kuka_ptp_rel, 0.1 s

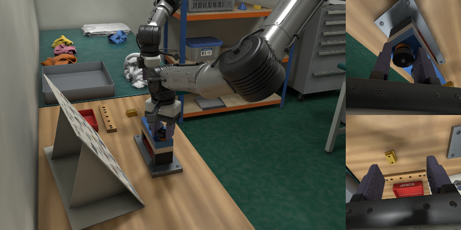R joints 7 56 -50 124 39 -82 63, 284 -278 166, 0 0 -100, 13 99 0, 70. L joints 54 20 -102 96 52 -72 -57, 378 35 127, 0 0 -100, 61 -80 0, 37. Torso joints 577. Base. Camera 746 820 633, -40 -79 -46, -89 45 2

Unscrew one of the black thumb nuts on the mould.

R: PTP_REL {A1 0.03, A2 0.04, A3 0.03, A4 0.09, A5 0.05, A6 -0.07, A7 0.03}
L: PTP_REL {A1 1.58, A2 -0.42, A3 -2.01, A4 -0.07, A5 1.28, A6 1.32, A7 -8.20}
L: GRIP(20.0)
